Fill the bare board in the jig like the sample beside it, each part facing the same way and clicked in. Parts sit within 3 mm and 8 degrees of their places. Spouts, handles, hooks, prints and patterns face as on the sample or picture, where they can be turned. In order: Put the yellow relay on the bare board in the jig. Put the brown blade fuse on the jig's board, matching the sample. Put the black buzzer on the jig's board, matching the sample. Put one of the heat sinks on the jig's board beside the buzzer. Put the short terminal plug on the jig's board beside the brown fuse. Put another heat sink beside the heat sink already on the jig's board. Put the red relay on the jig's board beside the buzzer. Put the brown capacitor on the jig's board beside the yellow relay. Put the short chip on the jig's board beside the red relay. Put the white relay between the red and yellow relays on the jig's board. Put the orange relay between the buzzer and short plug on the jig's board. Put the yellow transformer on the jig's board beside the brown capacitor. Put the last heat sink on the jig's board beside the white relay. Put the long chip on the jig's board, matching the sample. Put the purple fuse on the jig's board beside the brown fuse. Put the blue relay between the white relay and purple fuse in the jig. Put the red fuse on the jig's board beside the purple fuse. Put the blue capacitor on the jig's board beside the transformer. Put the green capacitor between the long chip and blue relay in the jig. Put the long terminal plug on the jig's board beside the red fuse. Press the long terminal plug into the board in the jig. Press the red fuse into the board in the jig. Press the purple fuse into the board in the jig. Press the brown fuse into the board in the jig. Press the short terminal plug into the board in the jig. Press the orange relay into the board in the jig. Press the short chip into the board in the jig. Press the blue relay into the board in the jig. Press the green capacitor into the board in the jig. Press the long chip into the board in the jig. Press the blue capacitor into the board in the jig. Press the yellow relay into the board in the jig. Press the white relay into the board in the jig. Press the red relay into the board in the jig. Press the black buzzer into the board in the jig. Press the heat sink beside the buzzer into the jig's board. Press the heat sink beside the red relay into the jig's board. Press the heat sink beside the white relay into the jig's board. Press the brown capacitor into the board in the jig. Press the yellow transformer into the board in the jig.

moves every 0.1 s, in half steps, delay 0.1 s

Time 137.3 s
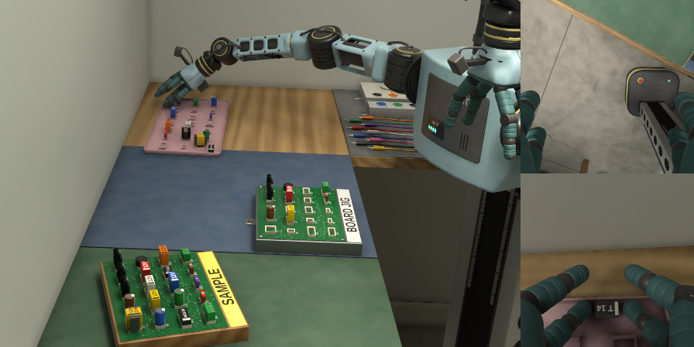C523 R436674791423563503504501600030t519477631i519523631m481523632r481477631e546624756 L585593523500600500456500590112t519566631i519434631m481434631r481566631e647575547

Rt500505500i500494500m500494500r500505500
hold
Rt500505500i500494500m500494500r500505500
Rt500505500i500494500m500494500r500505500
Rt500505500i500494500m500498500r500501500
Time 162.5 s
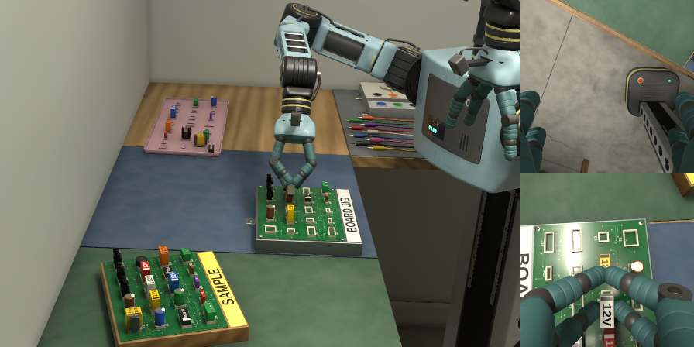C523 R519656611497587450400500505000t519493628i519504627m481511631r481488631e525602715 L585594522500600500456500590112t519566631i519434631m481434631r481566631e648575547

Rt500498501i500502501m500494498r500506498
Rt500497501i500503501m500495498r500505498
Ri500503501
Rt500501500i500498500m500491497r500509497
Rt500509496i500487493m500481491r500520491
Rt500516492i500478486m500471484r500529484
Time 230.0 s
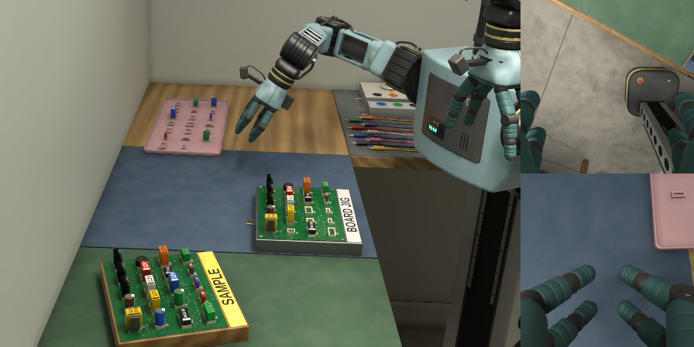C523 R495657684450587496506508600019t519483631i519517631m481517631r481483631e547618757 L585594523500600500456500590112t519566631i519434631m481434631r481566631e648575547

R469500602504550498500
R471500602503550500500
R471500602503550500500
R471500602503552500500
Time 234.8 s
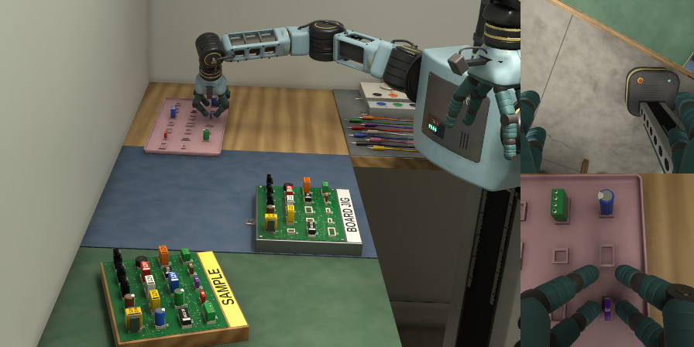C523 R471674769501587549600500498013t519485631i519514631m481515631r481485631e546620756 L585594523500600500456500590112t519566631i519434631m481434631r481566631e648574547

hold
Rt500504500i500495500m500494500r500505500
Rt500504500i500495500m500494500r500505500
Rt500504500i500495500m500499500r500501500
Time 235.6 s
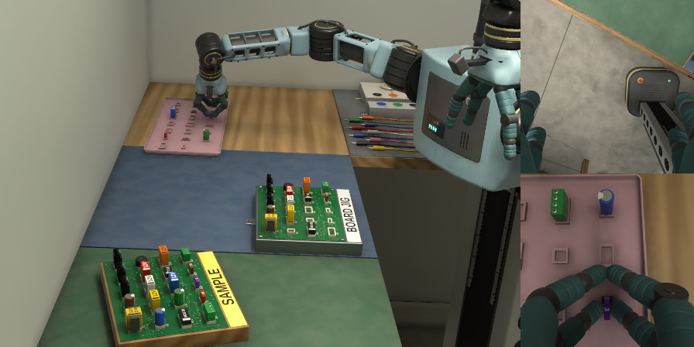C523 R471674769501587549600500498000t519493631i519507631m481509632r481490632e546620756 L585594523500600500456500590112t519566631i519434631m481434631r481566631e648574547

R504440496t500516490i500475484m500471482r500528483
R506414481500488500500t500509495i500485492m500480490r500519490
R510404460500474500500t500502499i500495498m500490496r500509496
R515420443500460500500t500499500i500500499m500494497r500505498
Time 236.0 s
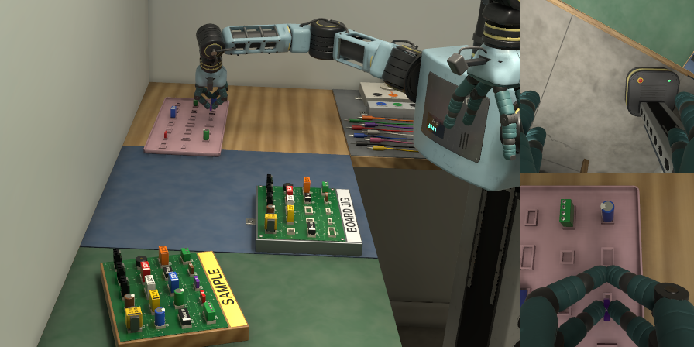C523 R471664767499587549600500502000t519494629i519505630m481507631r481491631e547619757 L585593523500600500456500590112t519566631i519434631m481434631r481566631e648574547

R517446431501454499500t500499500m500494497
R518472427501452499500i500499499
R517488423500450500500
R518496421500450500500t500508497i500488494m500483492r500517492
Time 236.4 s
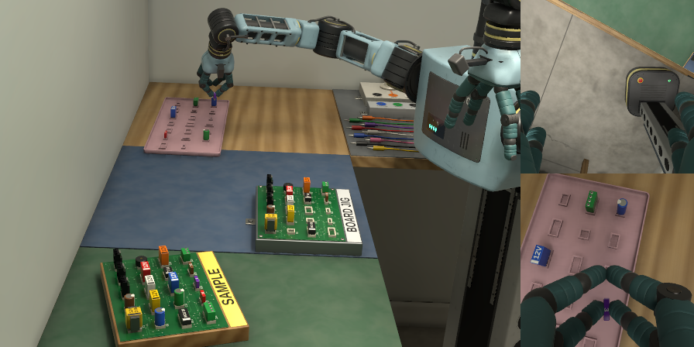C523 R473656756486587547596500529000t519492630i519506630m481508631r481490631e551620760 L585594523500600500456500590112t519566631i519434631m481434631r481566631e648574547

R518498419500450500500t500515492i500478487m500473484r500526485
R519500417499450499500t500513493i500481488m500475485r500525486
R521500416499450499500t500505497i500491495m500484492r500515493
R522500414499450499500t500498501i500501500m500494498r500505498
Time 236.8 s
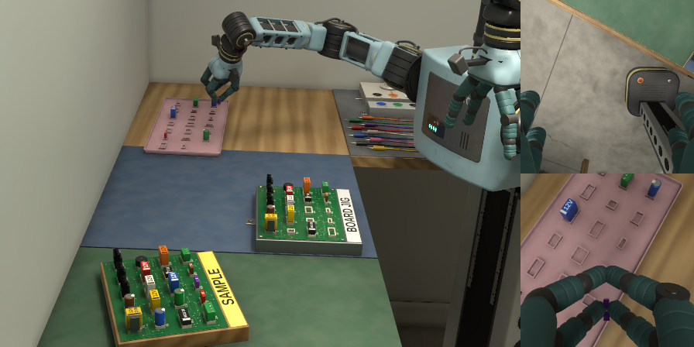C523 R475655744474587542585500553000t519494629i519504629m481507631r481491631e553621761 L585594523500600500456500590112t519566631i519434631m481434631r481566631e648574547

R523500413499450499500t500498501
R525500411499450499500i500501500r500506498
R525500408499450499500
R525498408499450501500t500507496i500489494m500483491r500517492
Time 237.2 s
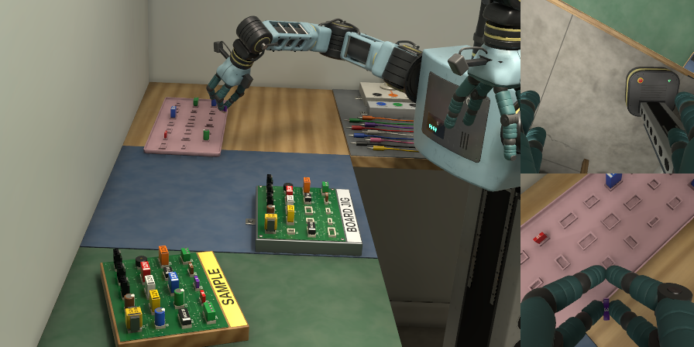C523 R479655726462587532563500578000t519492630i519507629m481508632r481490632e554621762 L585594523500600500456500590112t519566631i519434631m481434631r481566631e648574547

R528498408499450501500t500514492i500479488m500473484r500527485
R530500408499450499500t500515491i500478486m500471481r500529482
R532500407499450499500t500507496i500488493m500480489r500520489
R533500405499450499500t500501500i500497499m500489495r500511495
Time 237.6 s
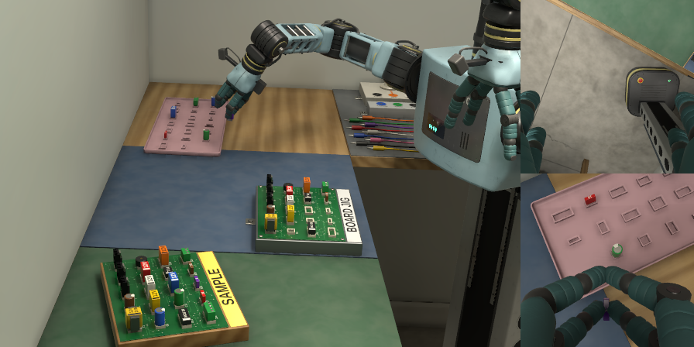C523 R483655710454587519538500593000t519494628i519504628m481507631r481491631e553620761 L585594523500600500456500590112t519566631i519434631m481434631r481566631e648574547

R536500405499448499500t500497502i500503501m500494498r500506498
R539500405499448499500t500497501r500506498
R539500405497450500500
R540500404499450501500t500504498i500495497m500488494r500512494e478480482 Le496500502
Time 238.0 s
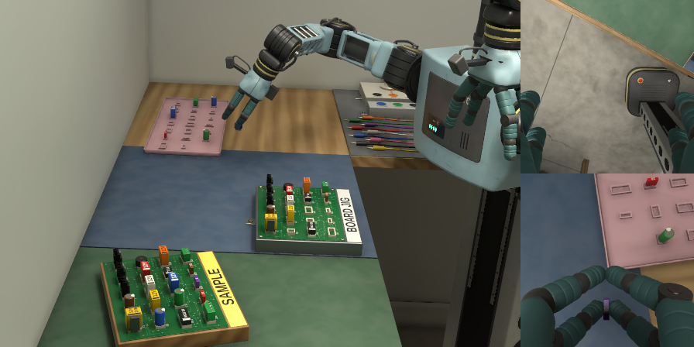C523 R489655694451587504508500600000t519491630i519507629m481508632r481490632e549619758 L585594523500600500456500590112t519566631i519434631m481434631r481566631e648574547

R542500405500450500500t500512494i500484491m500478487r500522488
R543498406500450500500t500516492i500477486m500471481r500529482
R546500406499450499500t500511495i500483491m500475486r500525487
R549500406499448499500t500504499i500493497m500485493r500515493
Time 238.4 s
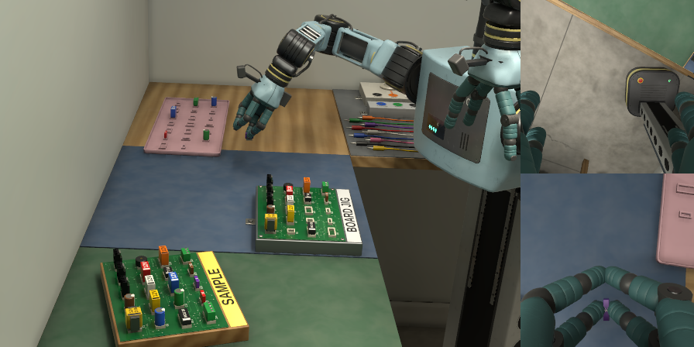C523 R495655679451587492482499598000t519493628i519504628m481507631r481491631e546616755 L585594523500600500456500590112t519566631i519434631m481434631r481566631e648574547

R550500407499448499500t500497502i500503502m500494498r500506498
R552498409499448499500t500497501i500503501r500506498e470472464
R553500407497450500500e469472460
R554500409497450500500t500504498i500495497m500488494r500512494e470468459
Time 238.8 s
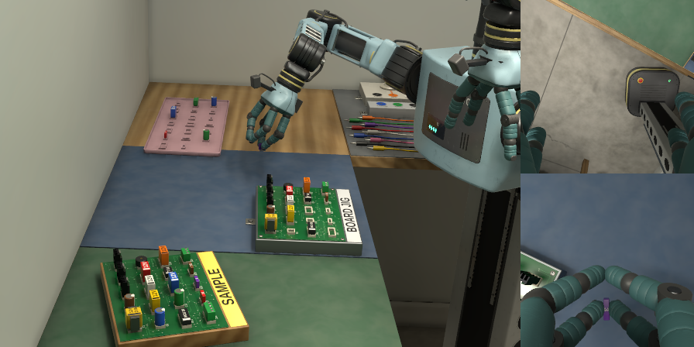C523 R504655660456587476451499587000t519490630i519506629m481508632r481490632e539610748 L585594523500600500456500590112t519566631i519434631m481434631r481566631e648574548

R556500410499450499500t500512495i500484492m500478488r500522489e467474453
R557500411499448499500t500516491i500478486m500471481r500529482e468476449
R559500413499448499500t500511494i500484490m500475485r500525486
R560500414499450499500t500504498i500493497m500484492r500515493
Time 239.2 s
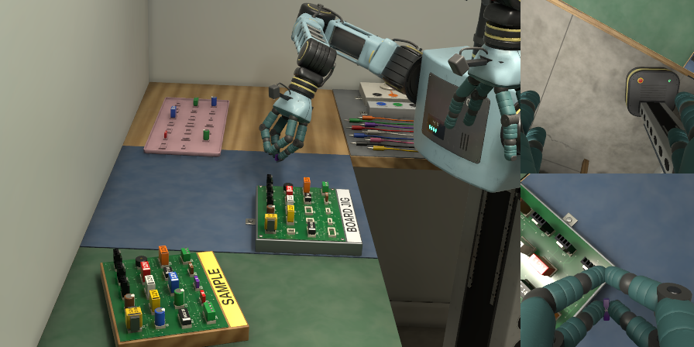C523 R514655644466587464427499569000t519494628i519504628m481507631r481491631e533606739 L585594522500600500456500590112t519566631i519434631m481434631r481566631e648574548

R562498415499450499500t500497502i500503502m500494498r500505498
R562500418499450499500
R563500420497448500500t500498501i500503501
R565502421497448500500t500504498i500495497m500488494r500512494e476488434
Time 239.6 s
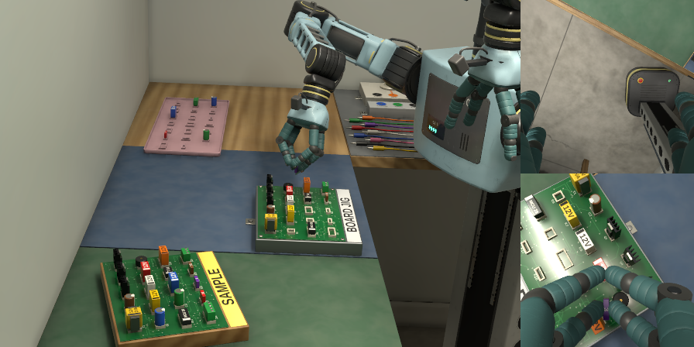C523 R524655629478587456410499544000t519491630i519506629m481508632r481490632e528603728 L585594522500600500456500590112t519566631i519434631m481434631r481566631e648574548

R563506422497450500500t500511494i500484491m500478487r500522488e479490429
R561508428499454499500t500516491i500478486m500471481r500529482
R554510438499458499500t500511494i500484490m500475485r500525486
R541506456499468499500t500504499i500493497m500485493r500515493
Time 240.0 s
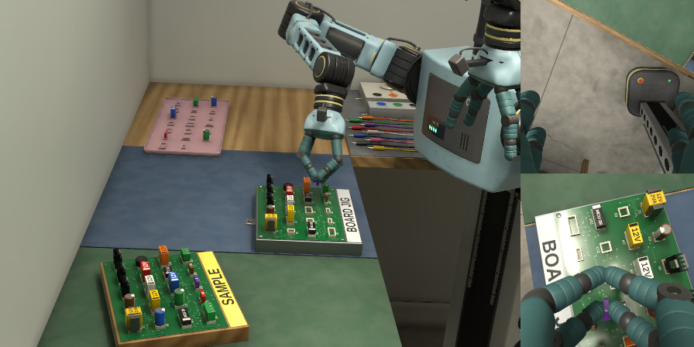C523 R535656616491587451401499517000t519493628i519504628m481507631r481491631e525602717 L585594522500600500456500590112t519566631i519434631m481434631r481566631e648574548

Rt500497502i500503502m500495498r500506498
Rt500497501i500504501r500506498
Ri500503501
Rt500504499i500495498m500488495r500512495
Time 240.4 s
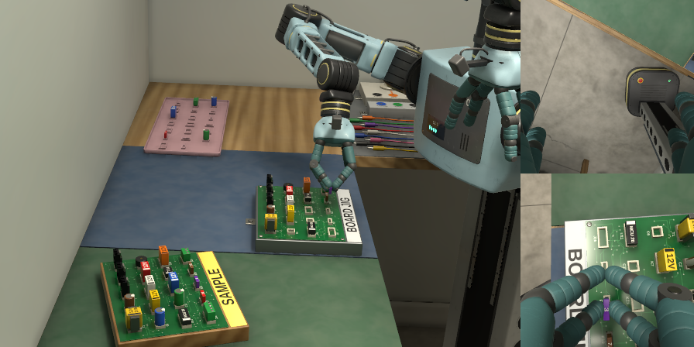C523 R539657612497587450400500506000t519491630i519506629m481508632r481490631e524602714 L585594522500600500456500590112t519566631i519434631m481434631r481566631e648574547

Rt500511495i500484492m500478488r500522489
R501500501t500516491i500477486m500471481r500529482
Rt500511494i500483490m500475485r500525486
R502500504t500504498i500493496m500484492r500515492
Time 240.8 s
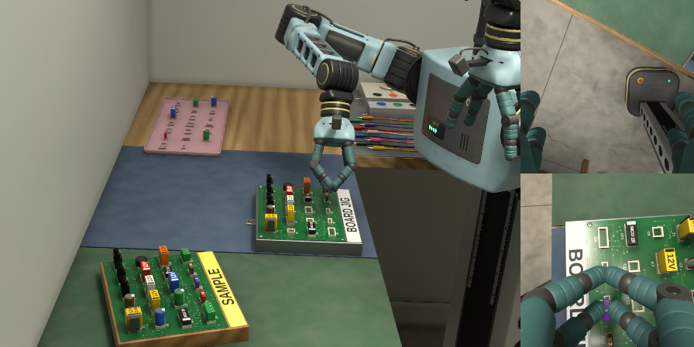C523 R539657612497587450400500506000t519493628i519504628m481507631r481491631e524602714 L585594522500600500456500590112t519566631i519434631m481434631r481566631e648574547

Rt500497502i500503501m500494498r500505498
Rt500497501
R500500503
Rt500504498i500495498m500488494r500512495
Rt500511495i500484492m500478488r500522489
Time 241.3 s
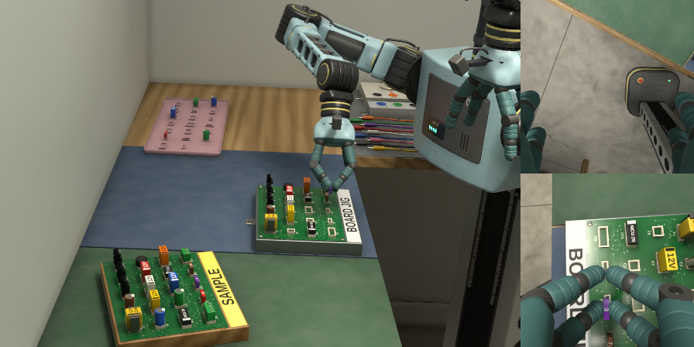C523 R539657612497587450400500506000t519491630i519506629m481508632r481490632e524602714 L585594522500600500456500590112t519566631i519434631m481434631r481566631e648574547

Rt500516492i500478486m500471481r500529482
R500500503t500511495i500484491m500476486r500524487
R500508503500494500500t500504499i500494497m500485493r500514493
R500518503499488501500t500497501i500503501m500494498r500505498
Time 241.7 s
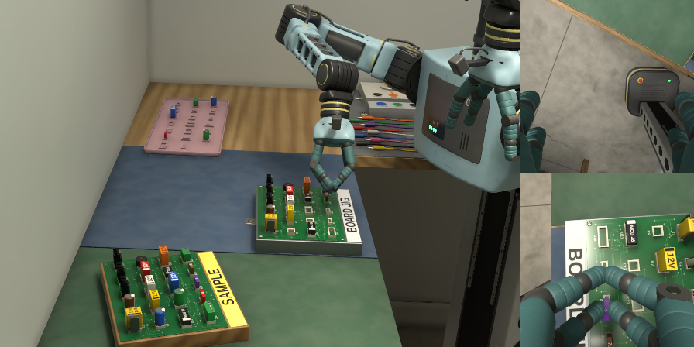C523 R539657612497587450400500505000t519493629i519504628m481507631r481491631e524603714 L585594522500600500456500590112t519566631i519434631m481434631r481566631e648574547

R502532504i500503501
R502538504
R502536504t500504499i500495498m500488494r500512495
R500530503t500511495i500484492m500478488r500522489
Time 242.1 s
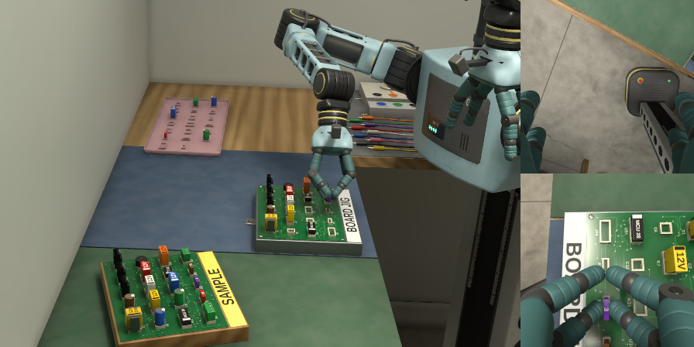C523 R539663612499586450400499501000t519491629i519506629m481508632r481490631e523606714 L585594522500600500456500590112t519566631i519434631m481434631r481566631e648574547

R501520501t500516492i500478486m500471481r500529482
R501514501t500511494i500483490m500475485r500525486
R501508501t500504498i500493496m500485492r500515492
R500506503t500497501i500503501m500494498r500506498
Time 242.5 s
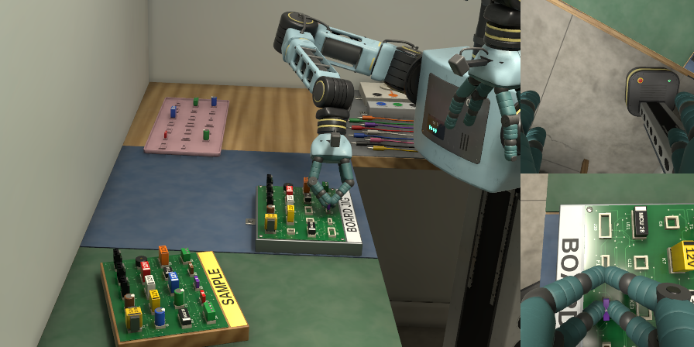C523 R539667612499586450400499501000t519493629i519504628m481507631r481491631e523607714 L585594522500600500456500590112t519566631i519434631m481434631r481566631e648574547

Ri500504501r500506498
hold
Rt500504499i500495498m500488494r500512495
Rt500511495i500484492m500478488r500522488
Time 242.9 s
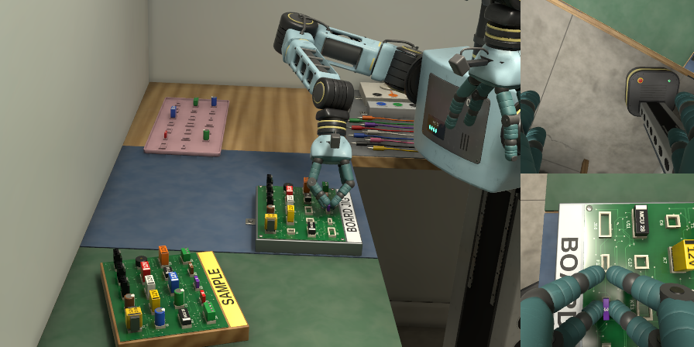C523 R539667612499586450400499501000t519491629i519506628m481507632r481490632e523607714 L585594522500600500456500590112t519566631i519434631m481434631r481566631e648574547

Rt500516492i500477486m500471481r500529482
Rt500512494i500483490m500475485r500526485
Rt500507496i500488493m500480488r500521489
Rt500495500i500503499m500495495r500506495
Rt500482502i500520503m500512499r500490499
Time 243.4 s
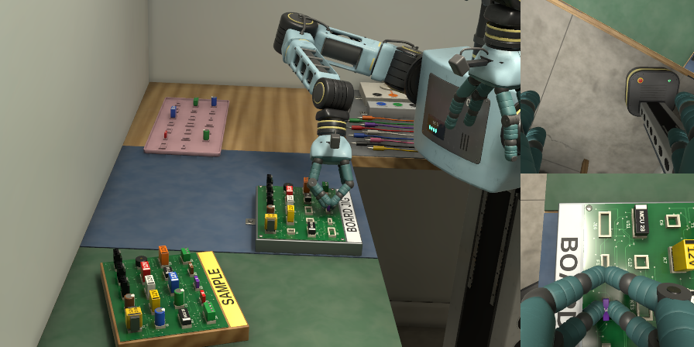C523 R539667612499586450400499501000t519492629i519504627m481507631r481491631e523607714 L585594522500600500456500590112t519566631i519434631m481434631r481566631e648574547

Rt500479502i500524503m500517500r500485500
Rt500485502i500519503m500519501r500484501
Rt500495501m500510501r500491501
Ri500503500r500497500
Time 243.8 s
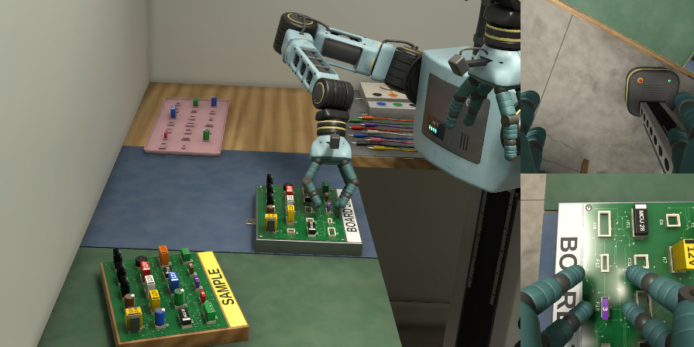C523 R539667612499586450400499501037t519473631i519525631m481523631r481477631e523607714 L585594522500600500456500590112t519566631i519434631m481434631r481566631e648574547

Rt500501500
Rt500501500i500499500
Rt500501500m500499500
Rt500501500
Rt500501500i500499500
R501486501t500501500
R503468503t500501500i500499500
R490452523500506500500t500501500e511480526
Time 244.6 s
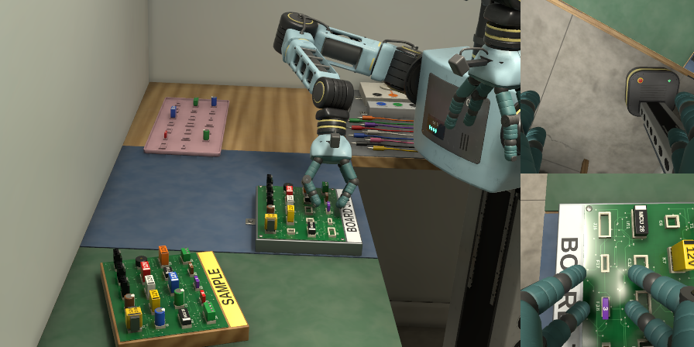C523 R539665612499586450400499501035t519475631i519525631m481524631r481476631e523606714 L585594522500600500456500590112t519566631i519434631m481434631r481566631e648574547

R468448555500516500500e519484562
R447456587500524500500e529496595
R433470607499530499500e538512612
R430484617500534497500
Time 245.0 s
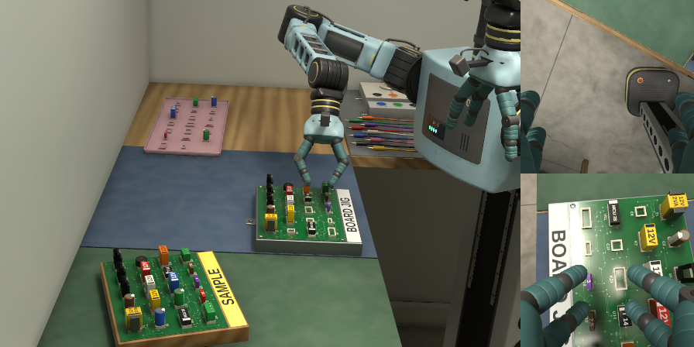C523 R533658622494586450401499510034t519475631i519525631m481524631r481476631e526605723 L585594522500600501456500590112t519566631i519434631m481434631r481566631e648575548

R425494619501536499500
R424500620503536500500
R424502620503536500500
R426500622501536501500
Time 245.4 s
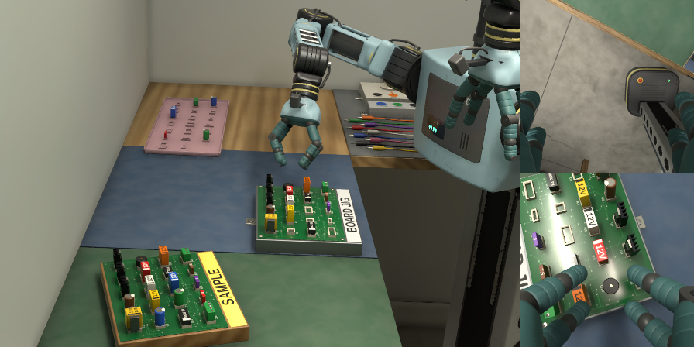C523 R517656644484586452406500533034t519475631i519525631m481524631r481476631e537612747 L585594522500600500456500590112t519566631i519434631m481434631r481566631e648574547

R427500620500536500500
R428502622503536500500
R427502620503538500500
R426502622503538500500
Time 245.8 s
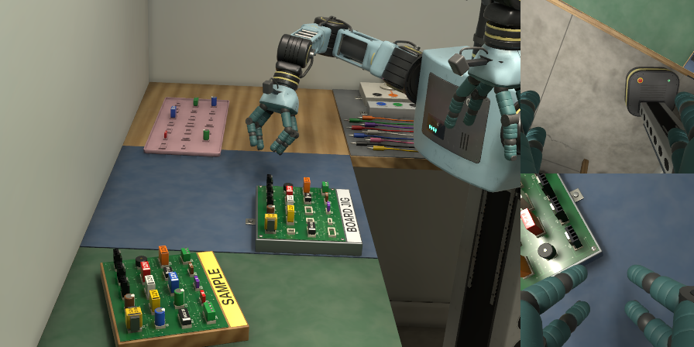C523 R504656665474586456415501552034t519475631i519525631m481524631r481476631e549619759 L585594523500600500456500590112t519566631i519434631m481434631r481566631e648574547

R426502622501536501500
R426500622501536501500
R426500622503536500500e540522518
R427500623501538499500e532522513
